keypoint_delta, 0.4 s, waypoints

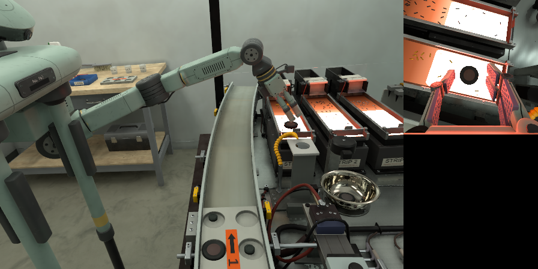R 266 389 849, 51 86 -3, 13 -11 -98, 60. Camera 444, -4 47 88, 100 9 0

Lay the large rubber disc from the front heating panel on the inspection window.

R510532502501499500501499500
